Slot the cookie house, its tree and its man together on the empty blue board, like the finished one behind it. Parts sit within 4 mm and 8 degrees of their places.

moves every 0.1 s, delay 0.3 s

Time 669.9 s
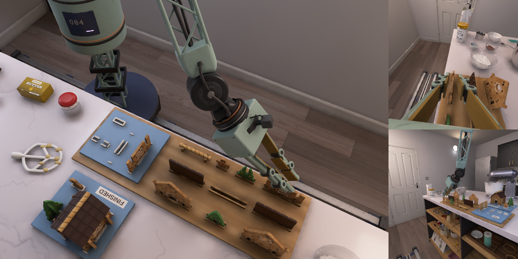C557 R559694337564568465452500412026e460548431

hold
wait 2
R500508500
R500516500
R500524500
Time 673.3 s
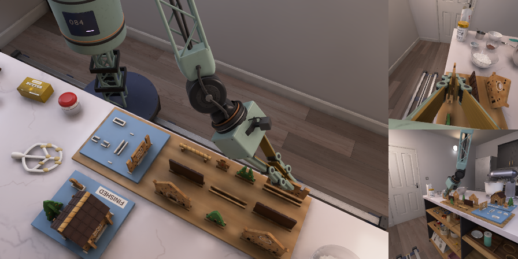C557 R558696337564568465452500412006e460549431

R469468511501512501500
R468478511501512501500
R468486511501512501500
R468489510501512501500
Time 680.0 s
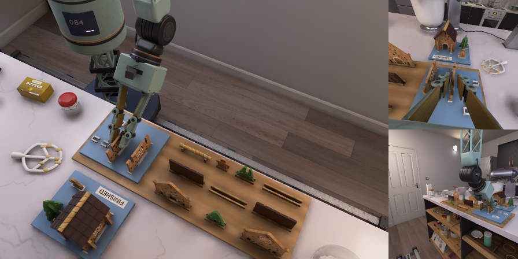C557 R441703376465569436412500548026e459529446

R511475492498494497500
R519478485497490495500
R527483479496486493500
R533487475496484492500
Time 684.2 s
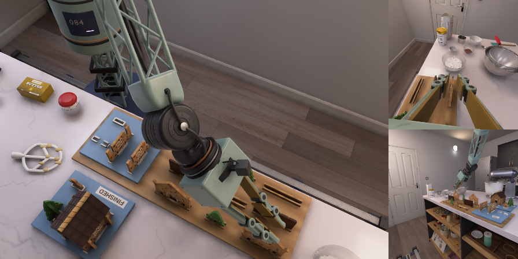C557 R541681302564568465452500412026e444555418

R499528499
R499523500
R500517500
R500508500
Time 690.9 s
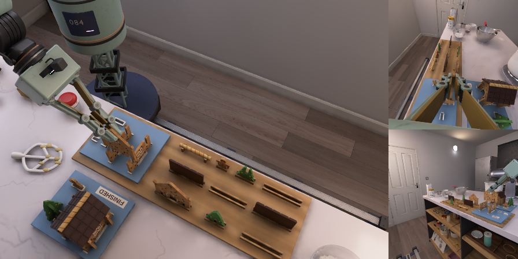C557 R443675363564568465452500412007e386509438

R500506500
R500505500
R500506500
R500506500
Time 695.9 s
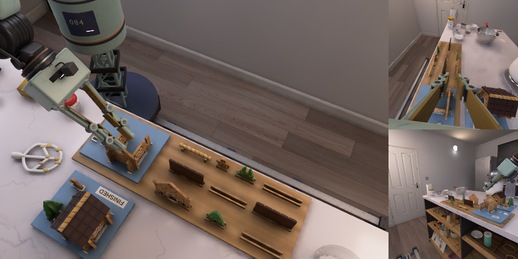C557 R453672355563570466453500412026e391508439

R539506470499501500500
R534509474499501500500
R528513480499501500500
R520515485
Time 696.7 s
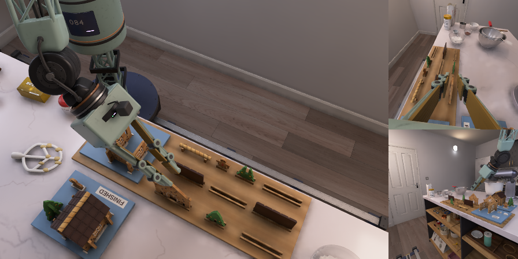C557 R481678334561572468453501412026e411521430

hold
hold
hold
hold
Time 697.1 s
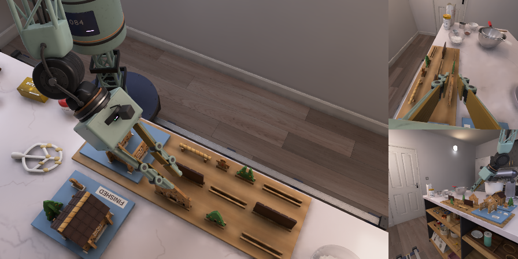C557 R481680334561572467452500412026e412523428

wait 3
R500509500
R500519500500500501500
R500527500
R501526500
R500522500
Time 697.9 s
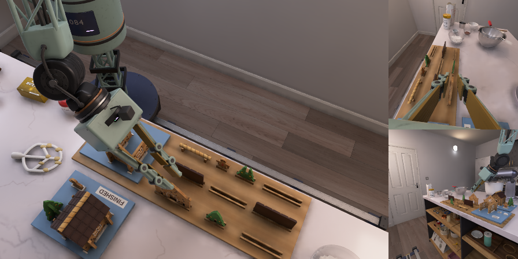C557 R481683334561572467452500412026e412524427

R500517499
R499509500
hold
hold
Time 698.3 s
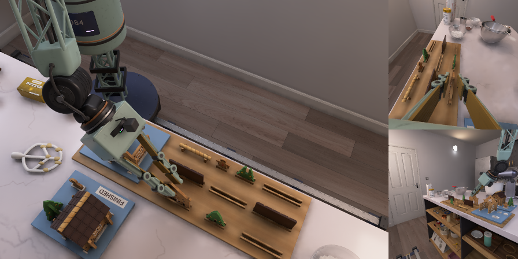C557 R481693334561572467452500412026e414531422

R500499501500500500482
hold
R500500500
hold
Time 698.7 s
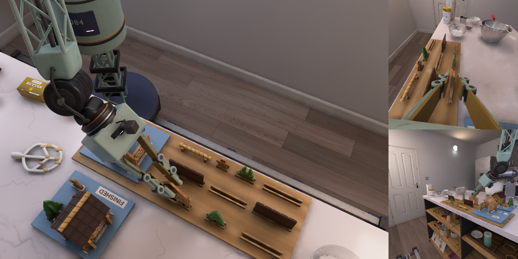C557 R481694334561572467452500412026e414532421

hold
hold
hold
hold
hold
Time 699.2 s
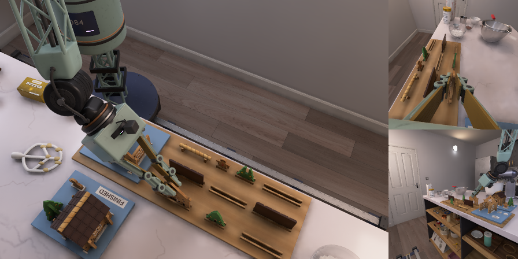C557 R481694334561572467452500412009e414532421

hold
R500493500
R500486500
R500480500
R500480500
R501483500
R500488500
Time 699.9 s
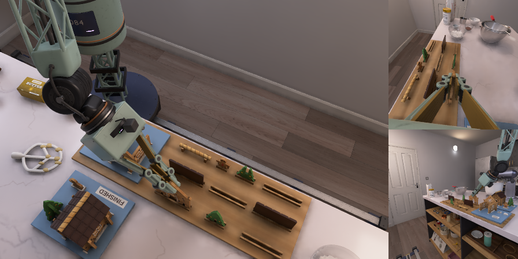C557 R481691334561572466452500412007e413530423

R500495500
hold
hold
hold
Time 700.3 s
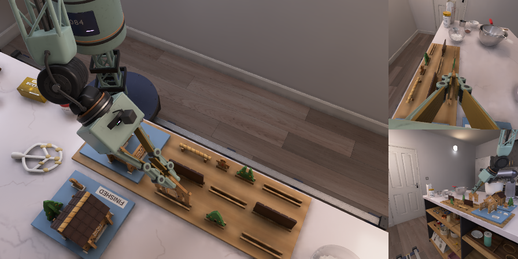C557 R481685334561572466452500412007e413526426

R500491501
R498480503
R493469511
R487466520
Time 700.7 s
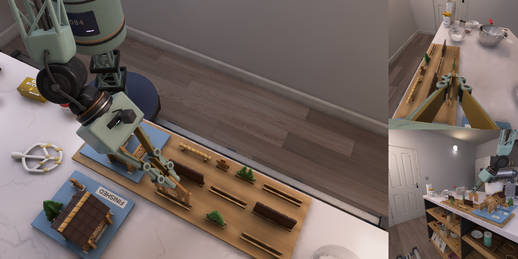C557 R481684334561572467452500412007e413525426

R480469530
R475477538
R472488542
R471495544
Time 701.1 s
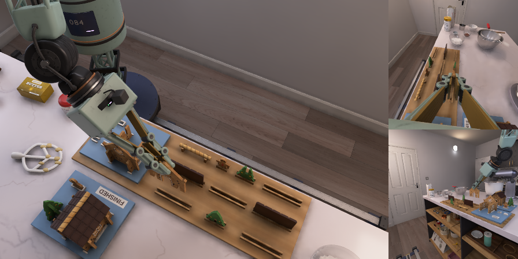C557 R477672340561572466452499413007e410517433

R471500545
R472502544
R473505541
R476507537
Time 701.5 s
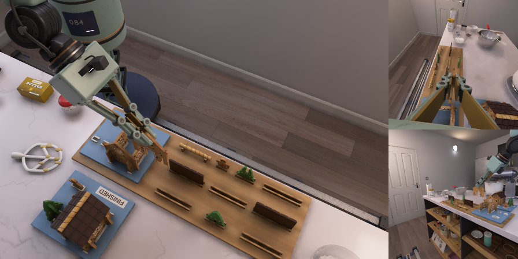C557 R466666357561571465451499413007e403505444

R480512531
R485514525
R491516515
R496514506
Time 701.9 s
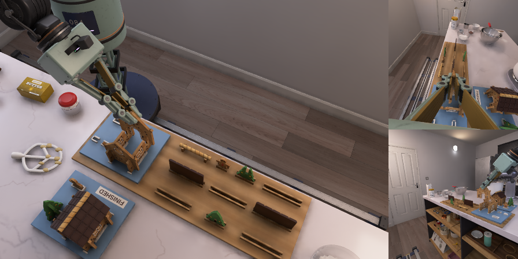C557 R455668373561571465451499413007e397500449

R499509501
R500504500
hold
hold
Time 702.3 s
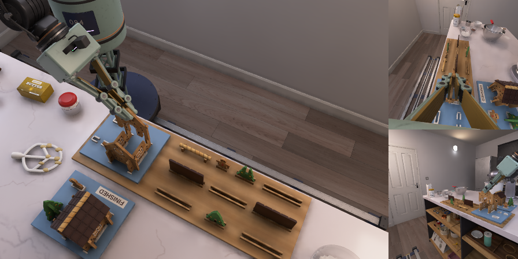C557 R451674378561572466452499412007e394502447

hold
hold
hold
hold
hold
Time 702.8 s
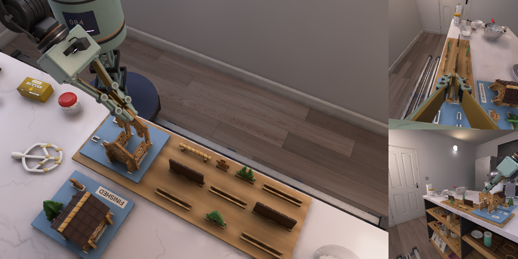C557 R452674378561572467452500412007e395502446

hold
R500502500
R499503500
R499505500
R500505500
R500506500
R500505500
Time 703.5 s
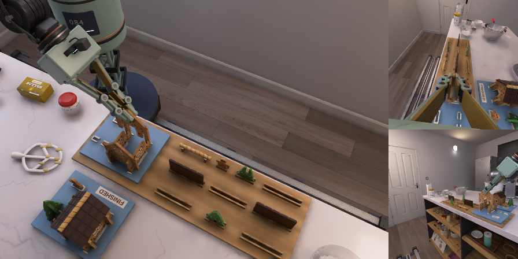C557 R451675378561572467452500412007e395503445

R500505500
R500505500
R500506500
R500506500
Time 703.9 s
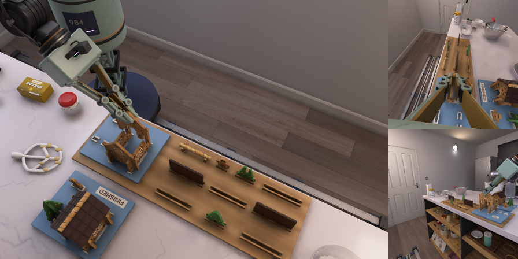C557 R451677378561572467452500412007e395504443

R500506500
R500506500
R500505500
R500505500
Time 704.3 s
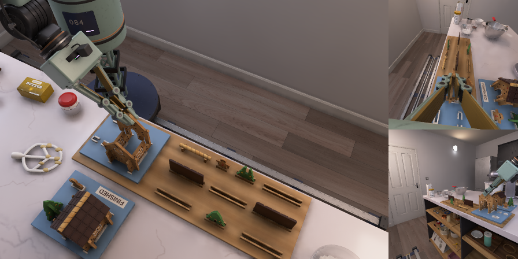C557 R451680378561572467452500412007e395506441

R500505500
R500506500
R500506500
R500506500
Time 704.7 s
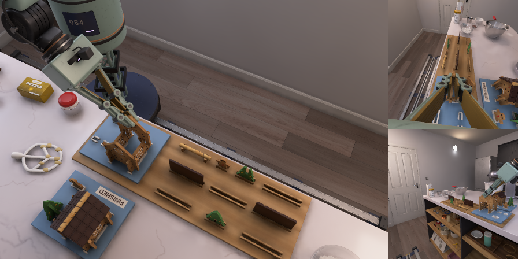C557 R451682378561572467452500412007e395508440

R500505500
R500505500
R500505500
R500505500
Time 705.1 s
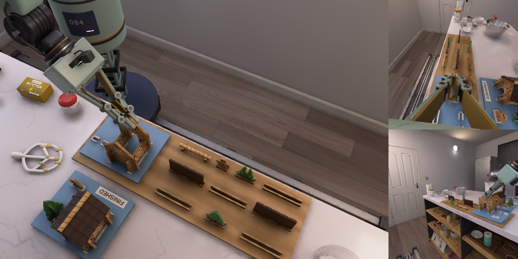C557 R451684378561572467452500412007e396510438

R500505500
R500506500
R500506500
R500506500
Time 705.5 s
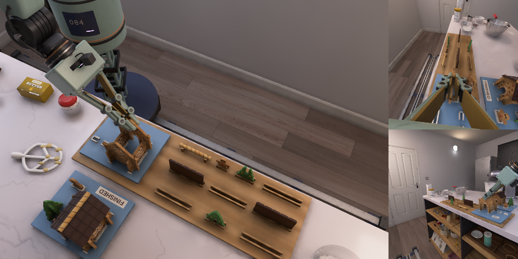C557 R451687378561572467452500412007e396511436

R500505500
R500505500
R500505500
R500504500
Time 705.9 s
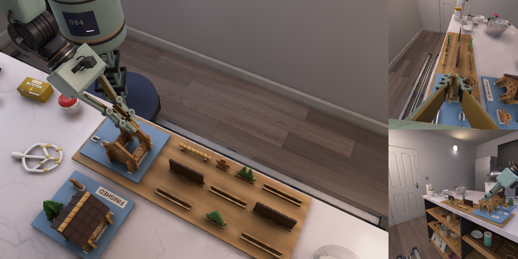C557 R452689378561572467452500412007e396513434

hold
R500501500
hold
R500500500
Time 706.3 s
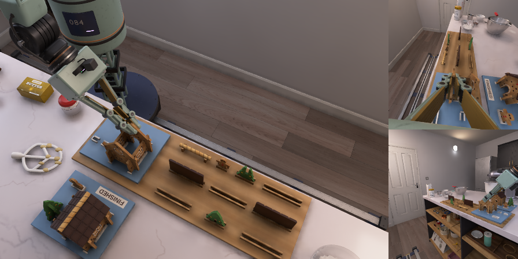C557 R452691378561572467452500412007e397515432

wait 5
R500500500500500500519
hold
hold
hold
hold
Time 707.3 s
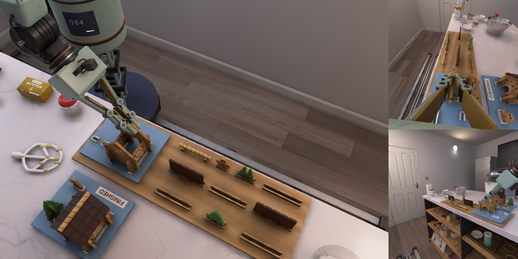C557 R452691378561572467452500412007e397515432

R500494500
R500486500
R500477500
R500473500
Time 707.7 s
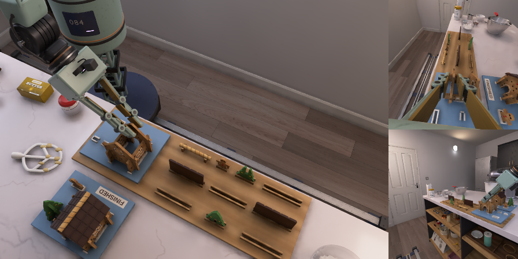C557 R452691378561572467452500412026e397515432

R504473499
R509473497
R523480492
R539488487
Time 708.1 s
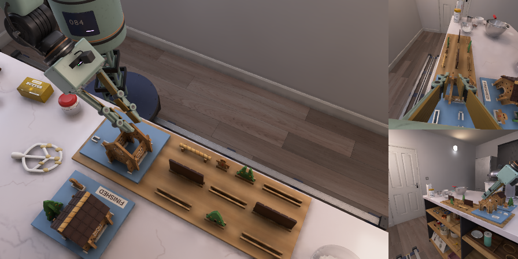C557 R452683378561572466452500412026e396509439

R551498483
R554502482
R553504483499500499500
R553506482
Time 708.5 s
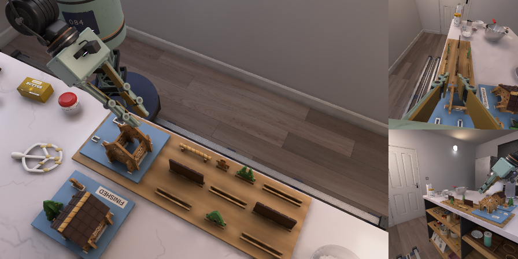C557 R460675375561572467452500412026e401504445

R553508482
R553509482
R553510483
R553510483499501498500
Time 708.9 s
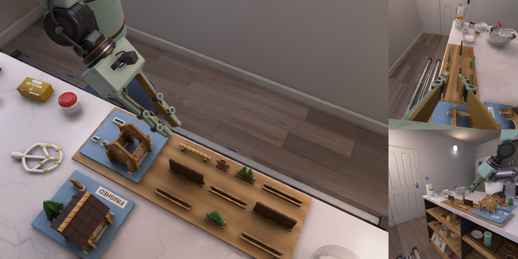C557 R482676368561573468453500412026e415508444

R552510483
R551512483
R547512484
R542512486
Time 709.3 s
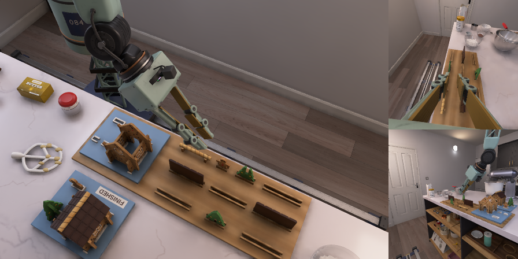C557 R505680360561572468453501412026e429516441

R535513488
R531515490498500498500
R522516492
R511516496
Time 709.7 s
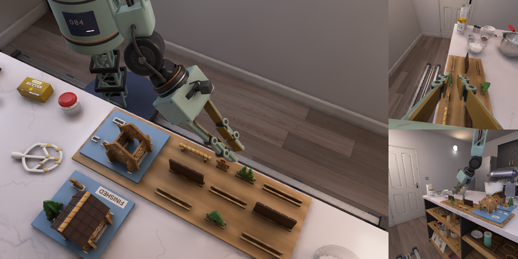C557 R524685354561572468452501412026e441525438

R503511499
hold
hold
R499500500
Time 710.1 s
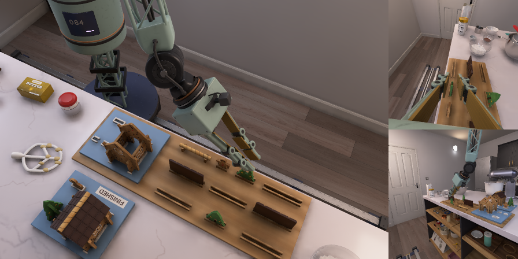C557 R534691351562571467453500412026e448533435

hold
hold
hold
hold
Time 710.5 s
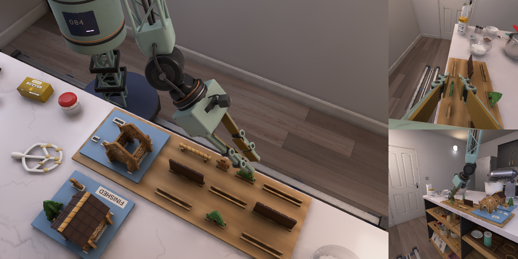C557 R534692351562571466452500412026e448534434

hold
R500509500
R500519500
R500527500
R500528500
R499523500
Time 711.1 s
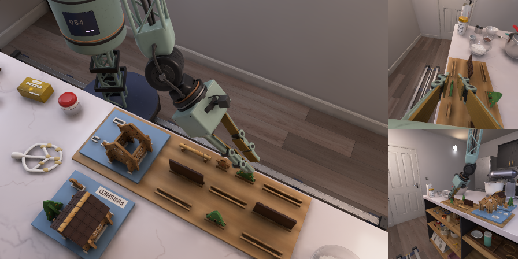C557 R534693351562571466452500412026e448535434

R500518500
R500508501
hold
hold
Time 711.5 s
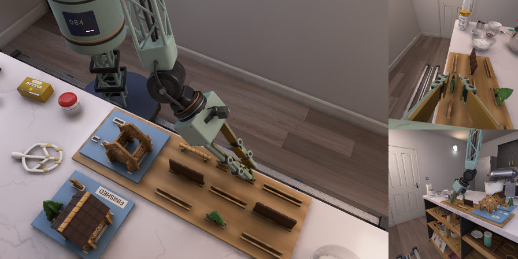C557 R534705351562571467453500412026e451542430

R500500500500500501482
hold
hold
hold
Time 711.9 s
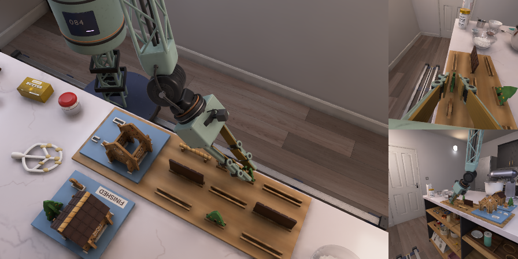C557 R534707351563570466452500412026e451544429

hold
hold
hold
R500493500
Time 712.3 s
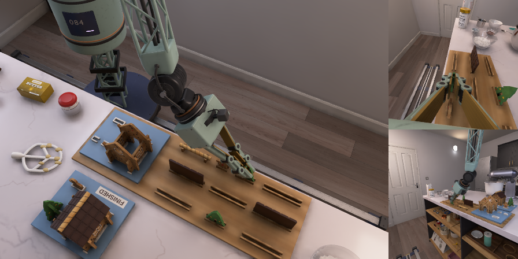C557 R534707351562571466452500412007e452544429

R500486500
R499480500
R500480500
R500483500
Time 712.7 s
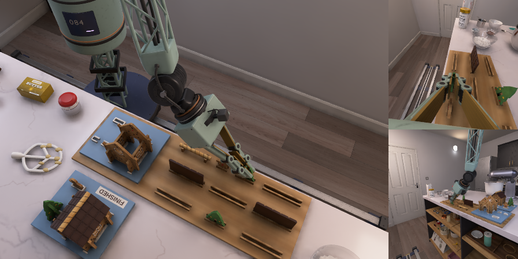C557 R534706351562571466452500412007e451543429

R500488500
R500494499
hold
hold
